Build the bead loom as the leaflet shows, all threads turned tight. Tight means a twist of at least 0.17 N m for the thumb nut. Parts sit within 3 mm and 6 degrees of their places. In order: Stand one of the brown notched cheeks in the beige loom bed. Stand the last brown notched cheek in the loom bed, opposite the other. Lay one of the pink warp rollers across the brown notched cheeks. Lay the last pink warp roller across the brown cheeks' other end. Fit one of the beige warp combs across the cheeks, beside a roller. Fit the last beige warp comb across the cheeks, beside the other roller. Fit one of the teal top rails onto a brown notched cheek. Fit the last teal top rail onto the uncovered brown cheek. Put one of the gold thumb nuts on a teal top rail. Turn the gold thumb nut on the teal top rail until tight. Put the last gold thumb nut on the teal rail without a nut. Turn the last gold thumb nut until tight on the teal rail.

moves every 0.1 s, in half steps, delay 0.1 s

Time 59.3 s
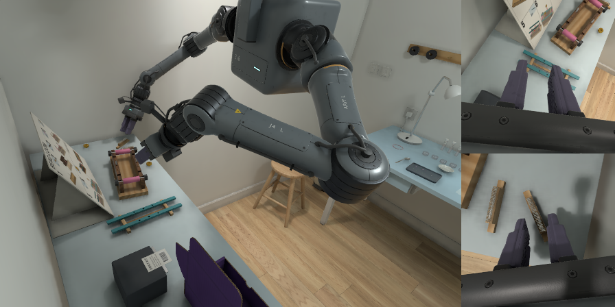C531 R384676570468583454417499556026e463570611 L452606413442571540556500583030e560566356

R511500501488522508500
R509498503489518505500
R507498502493512504500
R502500499497506503500
R500500500
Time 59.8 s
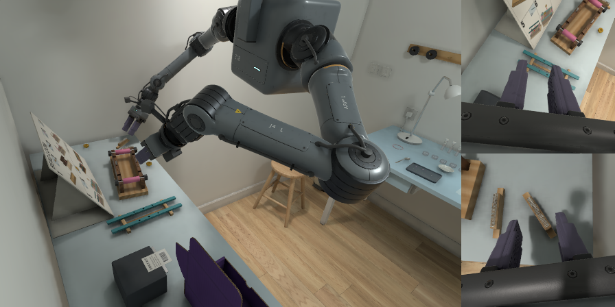C531 R387676570457577453427500568045e470569614 L452606413442571540556500583030e560566356

hold
hold
R494514493500502500500
R487526485
R480534477
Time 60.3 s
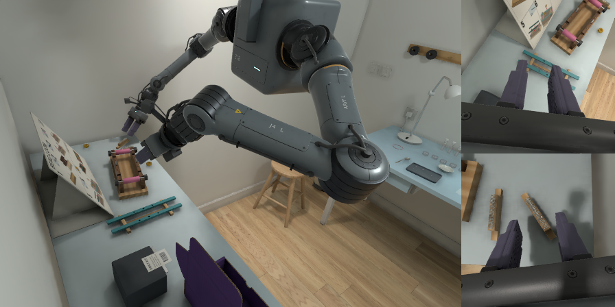C531 R385678570456577454428500569045e470571614 L452606413442571540556500583030e560566356

R479538477
R481534479
R487526483
R488518489
R491514492
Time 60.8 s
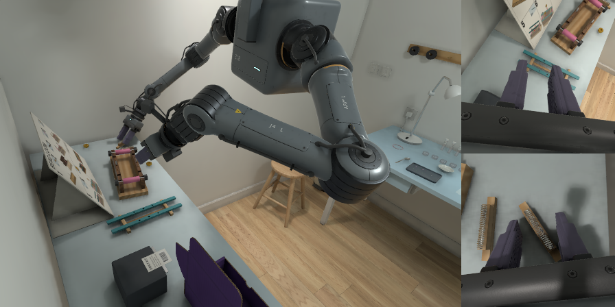C531 R381687564456577453428500569045e467581605 L453606413442571540556500583030e560566356

R496508495
R499502498
hold
R500500500500500500460
R500500500500500500460
R500500500500500500460
hold
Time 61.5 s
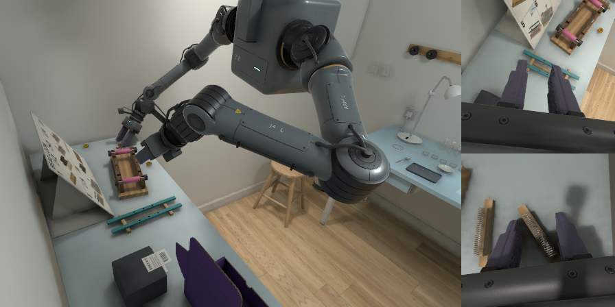C531 R380688563456577454428500569045e466583603 L452606413442571540556500583030e560566356

hold
R500500500500500500463
hold
hold
hold
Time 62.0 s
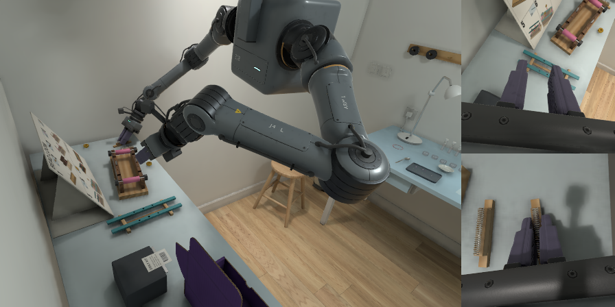C531 R380688563456577454428500569011e466583603 L452606413442571540556500583030e560566356

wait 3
R500480500
R503456495
R509440474497504497500
R519436446494506495500
R530442426493508496500
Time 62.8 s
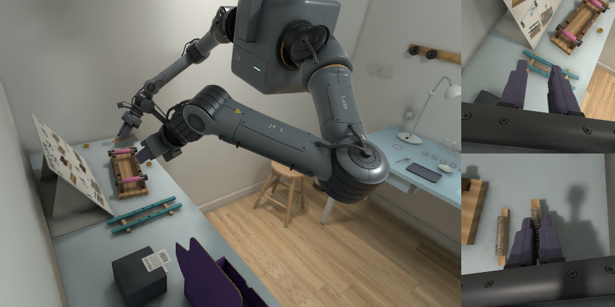C531 R381678559456577454429502571011e467577608 L452606413442571540556500583030e560566356

R534448419492510494500
R535450416492512494500e514494511
R534450412490512495500
R537460409490510495500
R535468410492510494500
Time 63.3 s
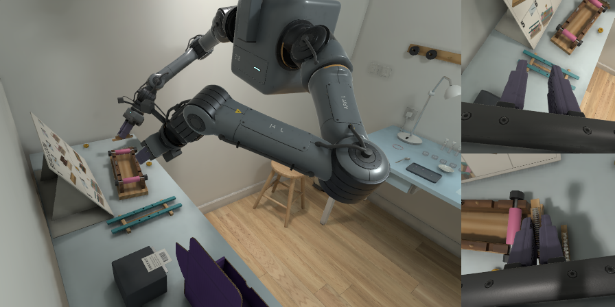C531 R391663536455575452437511577011e471572613 L453606413442571540556500583030e560566356

R537476407492512494500
R538486405489512493500
R539498402489512493500
R538508405492512494500
R540516404492512494500
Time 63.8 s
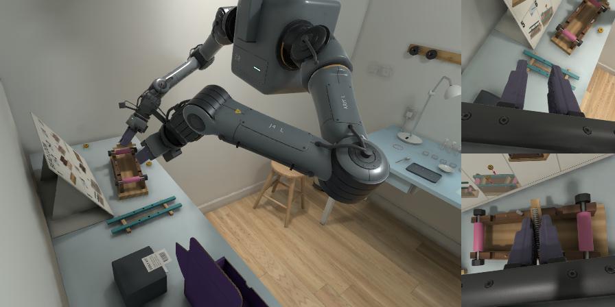C531 R402659509454574451448522582011e473583607 L452606413442571540556500583030e560566356

R539520407490512495500
R535520414490512495500e526562440
R532522426492510494500
R521528452497506497500
R508528479
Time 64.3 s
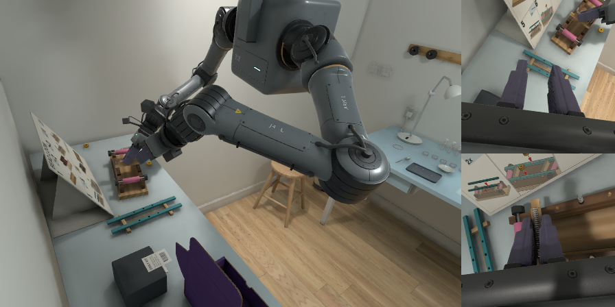C531 R412665486453573450458531585011e479600591 L453606413442571540556500583030e560566356

R503518495
hold
hold
hold
R503506503499500498500
R506510505499498496500
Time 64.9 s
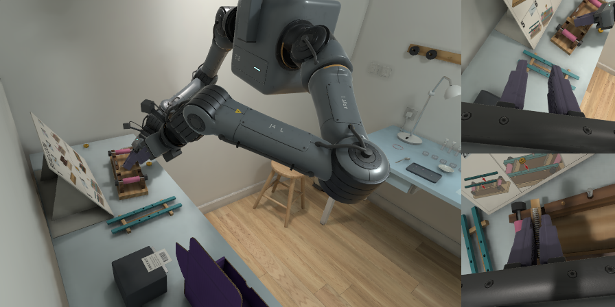C531 R412669485453573451458531585011e480602588 L452606413442571540556500583030e560566356

R503512503
R501512502
R502508499
R500506500
R499504502
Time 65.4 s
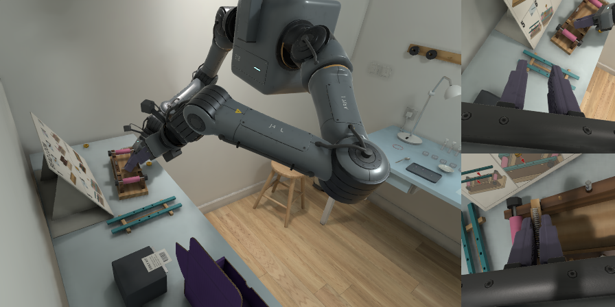C531 R413672485454574450458532585011e480602588 L453606413442571540556500583030e560566356

R499502502505500503500
R501502502514500506500
R500502500522500510500
R499504498527500513500
R501506498527500513500
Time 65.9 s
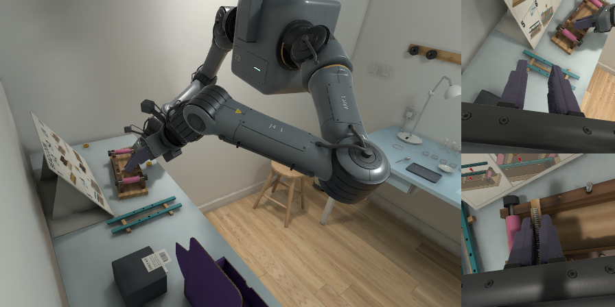C531 R413672485450576459456519588011e479603586 L453606413442571540556500583030e560566356

R501506498522500510500
R501506498515500508500
R501504498508500506500
hold
R500500500
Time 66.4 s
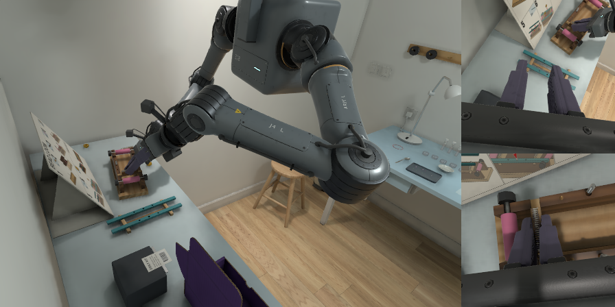C531 R414674485444578471456501590011e476605581 L452606413442571540556500583030e560566356

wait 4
R499498498
hold
hold
hold
R502500499500500500515
hold
hold
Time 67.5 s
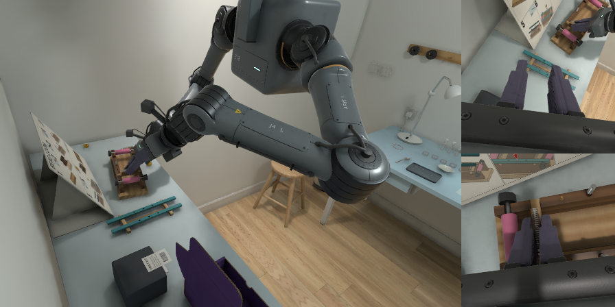C531 R413673484444578471456501590011e476605581 L452606413442571540556500583030e560566356

hold
hold
hold
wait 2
R503480503e506498507
R509458510e508492519
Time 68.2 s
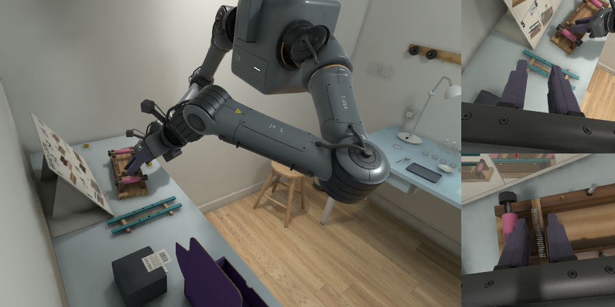C531 R414673484444578471456501590026e476605581 L452606413442571540556500583030e560566356

R510444526
R506440546501498502500
R492464571499496502500
R481494589499494502500
R475506597499492504500
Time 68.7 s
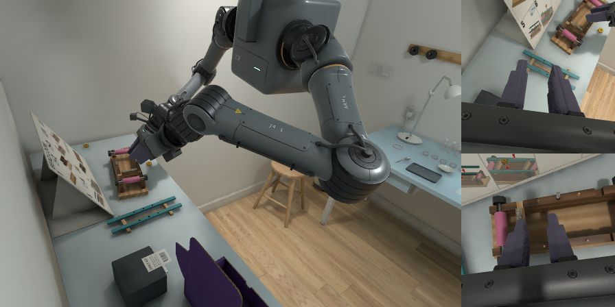C531 R414661497443577470454501589026e477598593 L453606413442571540556500583030e560566356

R473508598497494505500
R473510598497494503500e499434559
R473508598499494502500
R475508597499494504500
R473510598499494504500
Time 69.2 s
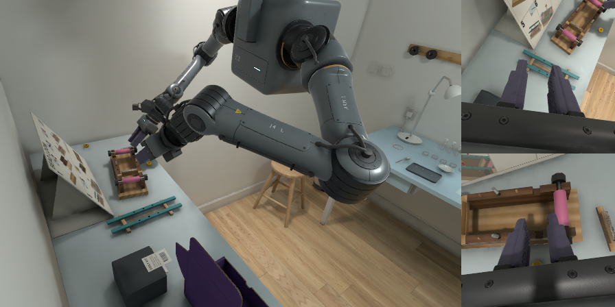C531 R407663525443574465448501586026e477579611 L453606413442571540556500583030e560566356

R474518595499494502500
R475526591499494502500
R479538582499494504500
R482546572499496504500
R488540552499498502500
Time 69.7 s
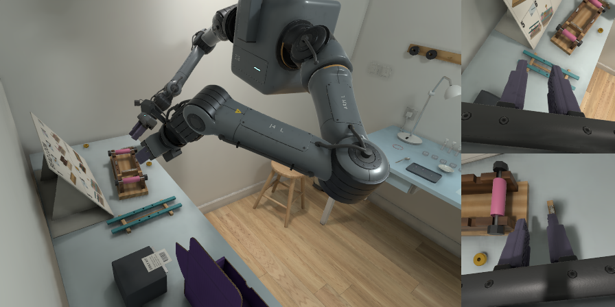C531 R400671550442572460443500582026e475566618 L452606413442571540556500583030e560566356

R493528531498498501500
R496516514
hold
hold
hold
R495512489
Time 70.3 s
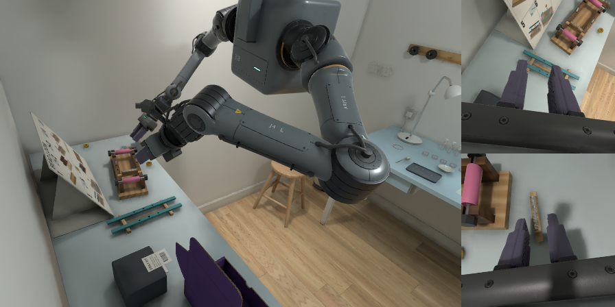C531 R398676556443571459442501582026e476569617 L452606413442571540556500583030e560566356

R488526481502500499500
R480534475
R472538477
R475534480
R481524485
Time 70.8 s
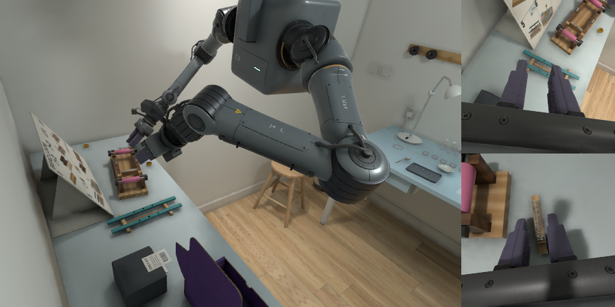C531 R394683551443571459442500582026e476579611 L452606413442571540556500583030e560566356

R484518490
R487514491
R494508495
hold
hold
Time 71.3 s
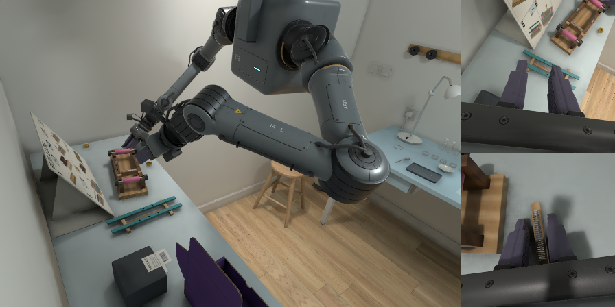C531 R390688548443571459442500582026e474584606 L452606413442571540556500583030e560566356

R500500500500498500474
hold
hold
hold
hold
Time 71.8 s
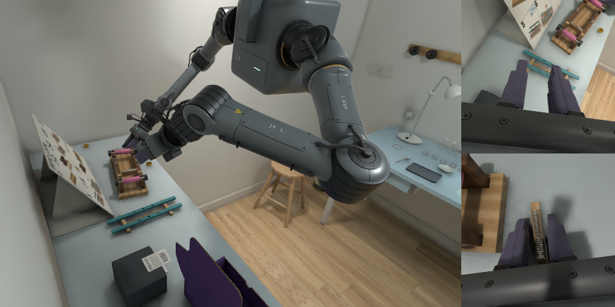C531 R390688548443571459442500581024e474584606 L452606413442571540556500583030e560566356

hold
hold
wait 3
R500478500
R501454496501502502500
R502436480506504505500
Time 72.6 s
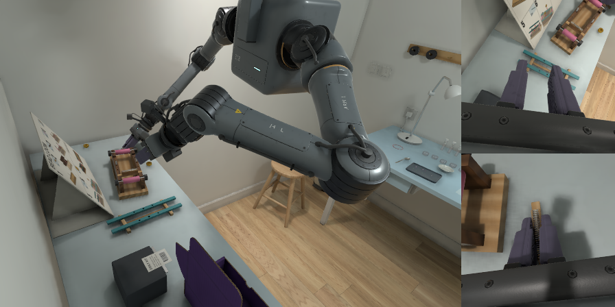C531 R390686548443571459442500581011e474583607 L453606413442571540556500583030e560566356

R511428459510506505500
R512428442512508507500
R515434431516510510500
R516450420518510511500
R520472413520512511500
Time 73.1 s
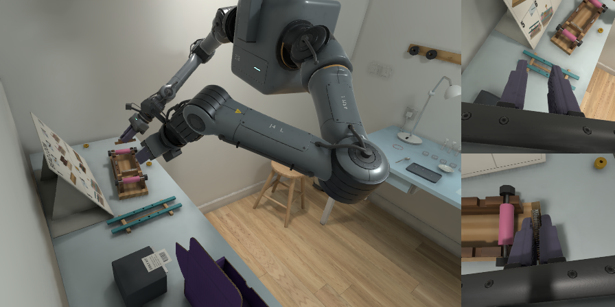C531 R393667536436571470447488584011e473577611 L452606413442571540556500583030e560566356

R520494415520512511500
R519512425518510511500e510582424
R511524453512506507500
R504528480505504503500
R499518496
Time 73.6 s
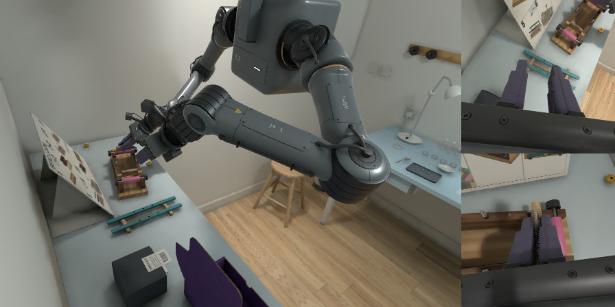C531 R398666515428568488457470585011e475595595 L453606413442571540556500583030e560566356

hold
hold
hold
R501508502
R501514502
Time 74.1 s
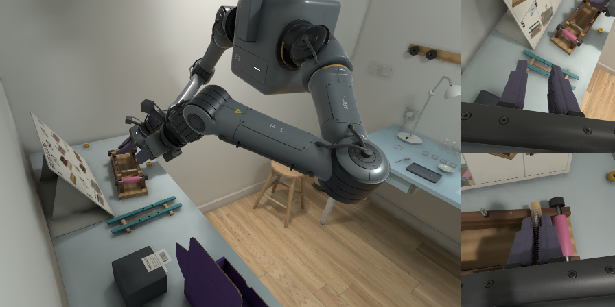C531 R398669515428568489458469585011e476597593 L452606413442571540556500583030e560566356

R502514499
R500512500
R500508500
R500504500
R500502500
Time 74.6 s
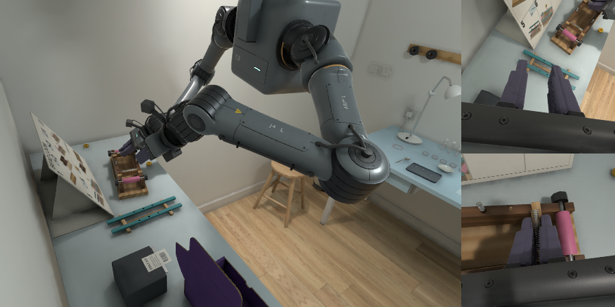C531 R398672515428568489458469585011e476598592 L453606413442571540556500583030e560566356

R499502498496500499500
R499502498486500494500
R501502502478500490500
R499504504475500487500
R499506504473498487500
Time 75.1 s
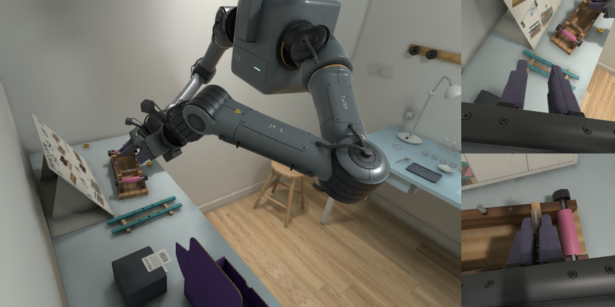C531 R398673515431570481457482589011e477596595 L453606413442571540556500583030e560566356

R497506505478498490500
R499506504483500491500
hold
hold
hold
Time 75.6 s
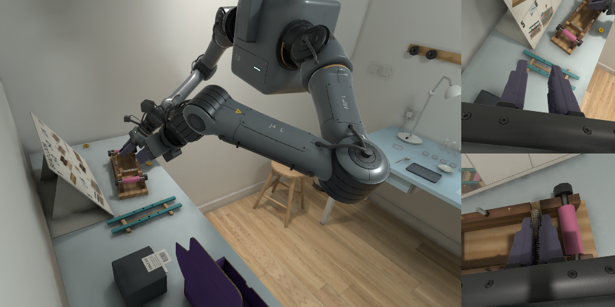C531 R397674516437571469456500590011e478593599 L452606413442571540556500583030e560566356

R500502500500500500515
hold
hold
R499500498
hold
hold
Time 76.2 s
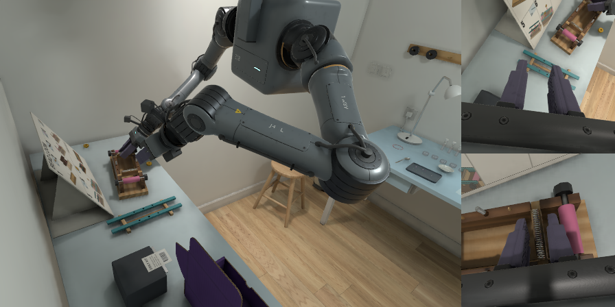C531 R397674516437571469456500590026e478593599 L453606413442571540556500583030e560566356

hold
hold
R505482503
R512462505
R518444511e506470534
R522428512
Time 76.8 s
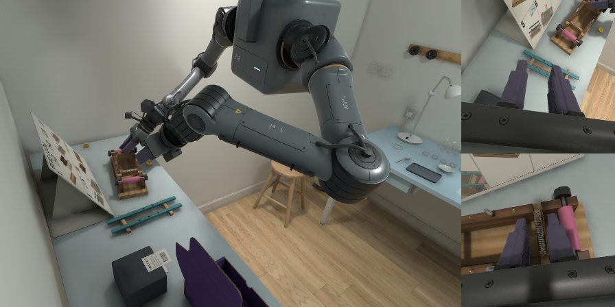C531 R399668516437571469456500590026e478591601 L452606413442571540556500583030e560566356

R524426511
R522430512
R519448509
R512466507
R507484502
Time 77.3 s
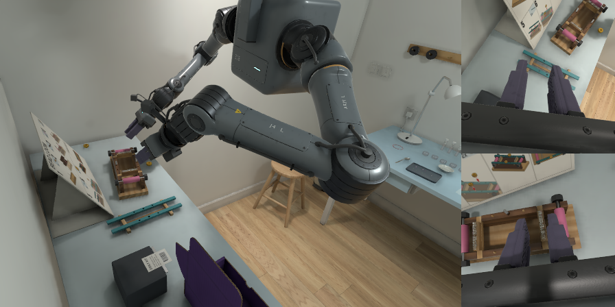C531 R405651520437571469456500590026e477578612 L452606413442571540556500583030e560566356

R500496500
hold
hold
B500501501
B501507506
B503518517
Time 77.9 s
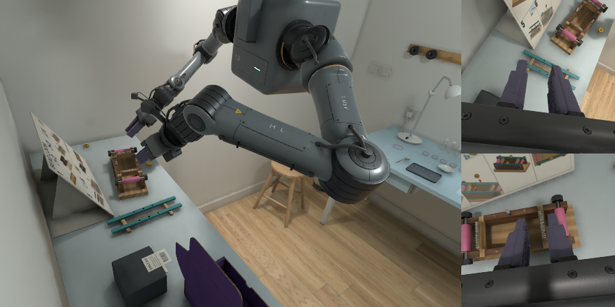C531 R406649519437571469456500590026e476577612 L453606413442571540556500583030e560566356

R501500496 B505530530
B507541540
B507551549
B508557555
B508560559
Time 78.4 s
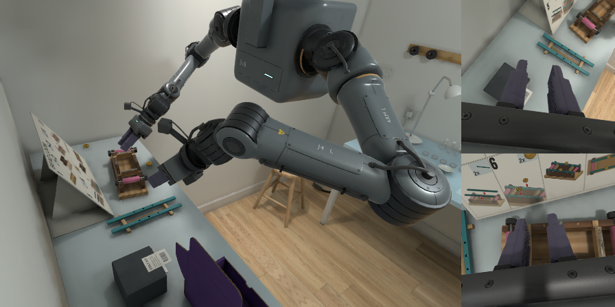C531 R409649485441571462445500583026e468577586 L469606386437571532546500589030e583566342

B508561559
B508559557
B507554552
B507546545
B506536536
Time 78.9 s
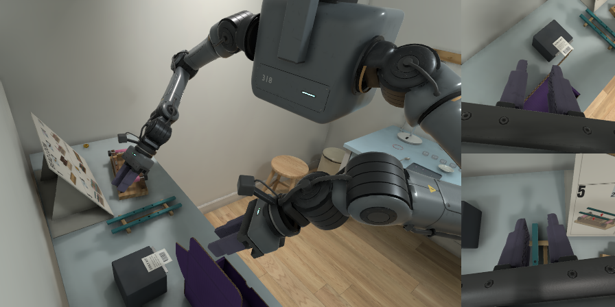C531 R426649425451571450428500569026e461577537 L507606341432571518525500597030e628566324

B504526526
B502514514
hold
hold
hold
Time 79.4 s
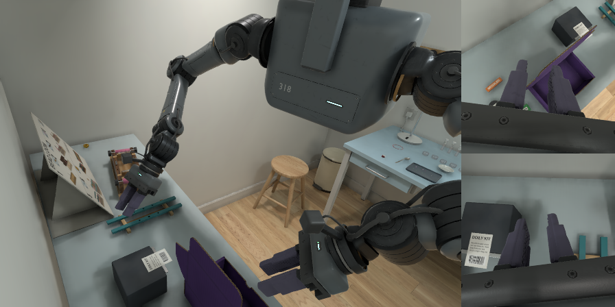C531 R437649404456571446422500563026e462577519 L524606327430571512517500599030e646566320

hold
hold
hold
R504510520500502500500
R508520541502506499500
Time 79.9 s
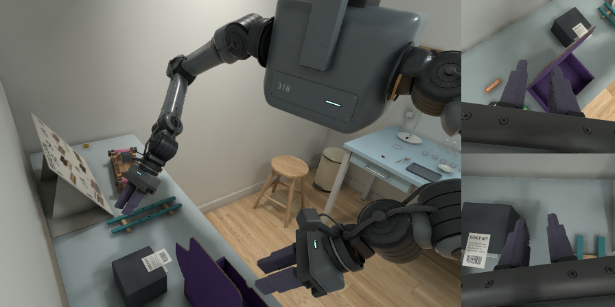C531 R436649405456571446422500563026e461577519 L523606328430571512517500599030e645566321

R513530565501508498500
R515538579501510498500
R517544591504512499500
R518546593501512498500
R516544593501512498500
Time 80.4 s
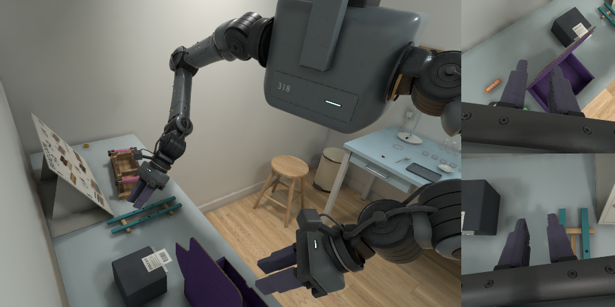C531 R440658423453573451428500569026e463569526 L523606328430571512517500599030e645566320

R517544591504514499500
R518542587504512499500
R516540581501510498500
R510530562502508499500
R508520539502506499500
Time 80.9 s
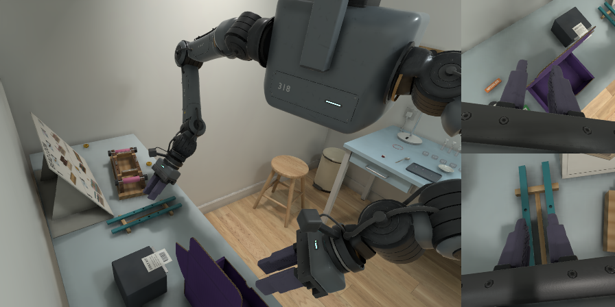C531 R444670448449575458436500577026e467564532 L523606328430571512517500599030e645566320

R503510518
hold
hold
hold
R491512492
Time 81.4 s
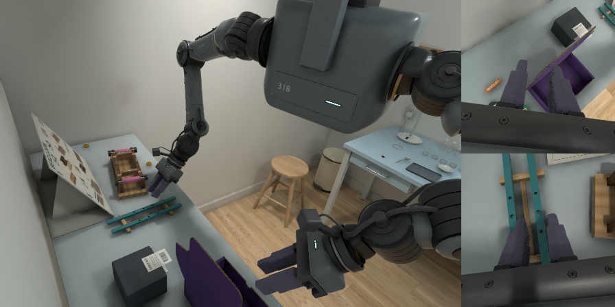C531 R445673454448575459438500578026e468564533 L523606328430571512517500599030e645566320

R483526484
R477534478
R472538477
R475536480
R481528487
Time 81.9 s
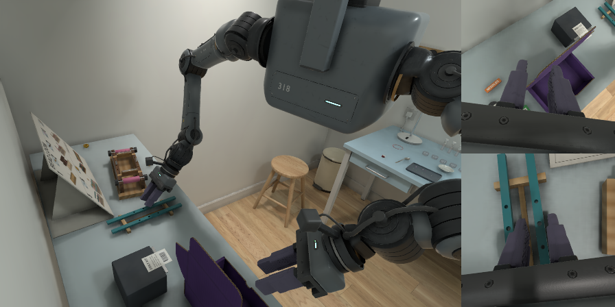C531 R439681449448575459438500579026e471572530 L523606328431571512517500599030e645566320

R487520491
R489516493
hold
R499502498
R500500500500500500474
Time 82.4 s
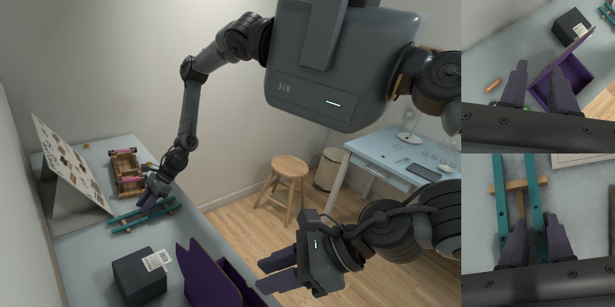C531 R436685446448575459438500578026e472577528 L523606328430571512517500599030e645566320

hold
hold
hold
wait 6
R499500502
hold
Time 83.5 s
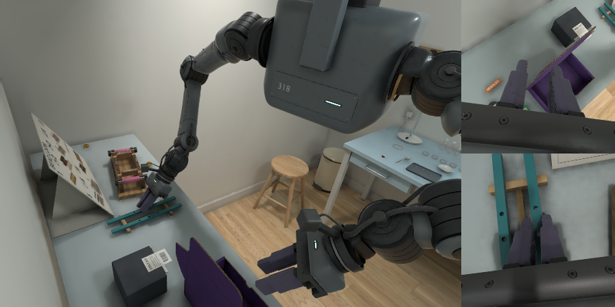C531 R436685446448575459438500578013e472577528 L523606328430571512517500599030e645566320

hold
hold
R502478501
R507456504
R523440520
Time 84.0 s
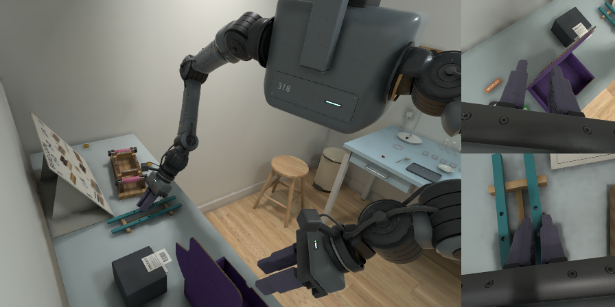C531 R437683447448575459438500578013e471576528 L523606328431571512517500599030e645566320

R540434536500504500500
R533440546500514500500
R515452550498524501500
R495470545498532501500
R481484541500536500500e511498509
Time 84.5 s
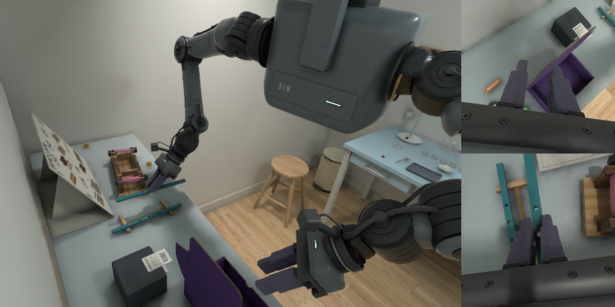C531 R443668457445576464446500584013e465560533 L523606328430571512517500599030e645566321

R476488539501536502500
R474488539501536502500
R474488539500536500500
R476488539500536500500
R476490539500536500500
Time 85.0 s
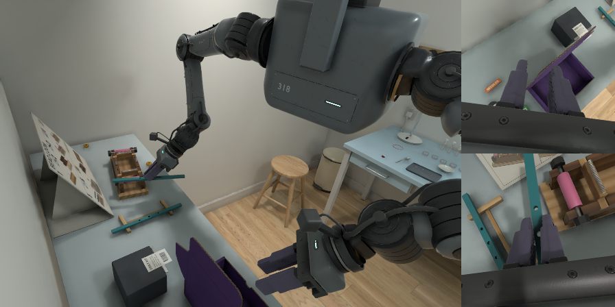C531 R437664468436575485477500597013e467559534 L523606328430571512517500599030e645566320

R478490538502536499500
R478490538502536499500
R477492536500534500500
R478494538500534500500
R480496537500536500500
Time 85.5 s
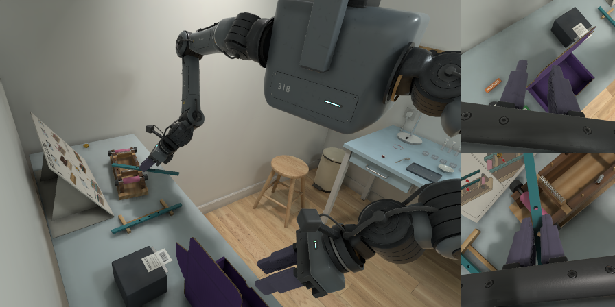C531 R431661478435576508512500599013e467557535 L523606328430571512517500599030e645566320

R480496537500536500500
R480496537500536500500
R481498539500536500500
R480500537501534502500
R480502537501534502500
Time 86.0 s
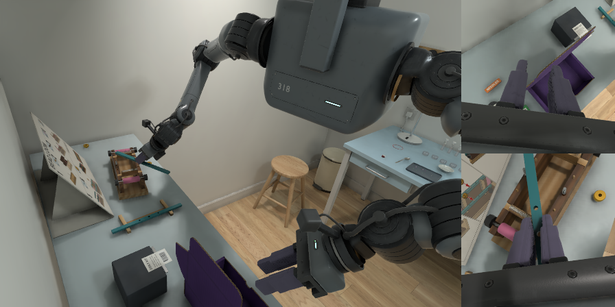C531 R425660489442576529545500589013e485567541 L523606328430571512517500599030e645566320

R480500537500536500500
R484502536500536500500
R483502534500536500500
R479500535502536499500
R484502536500534500500
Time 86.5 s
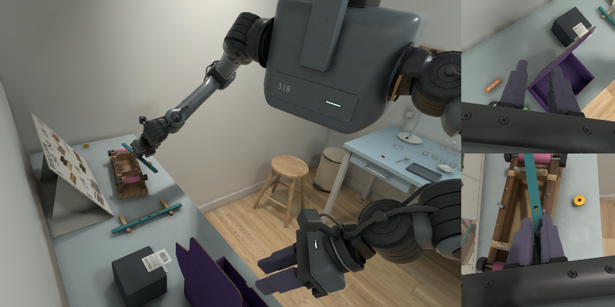C531 R420660499455575548573500569013e499583536 L523606328430571512517500599030e645566320

R485504534500532500500
R486506529500530500500
R491516517501520502500
R495526510502510499500
R499518504
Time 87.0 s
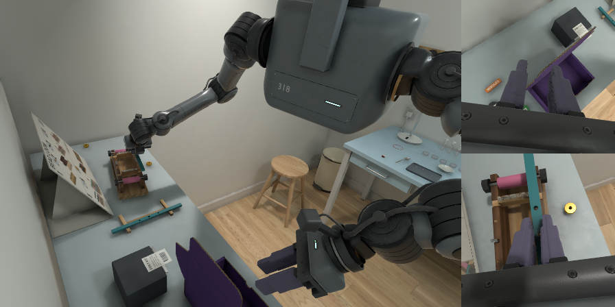C531 R416663507470576558589501545013e500593528 L523606328430571512517500599030e645566320

hold
R500500500
hold
hold
R500504500
R499510498
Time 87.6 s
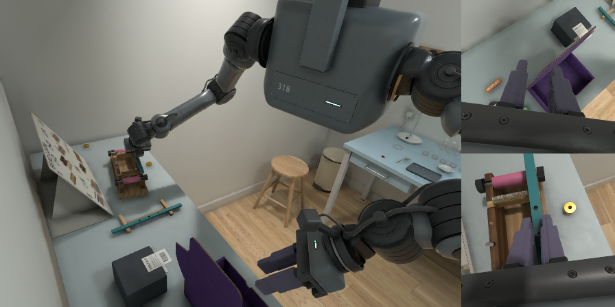C531 R415665508471575559590499544013e499593527 L523606328430571512517500599030e645566320

R499514498
R498516501
R501518502
R500516500
R498512499
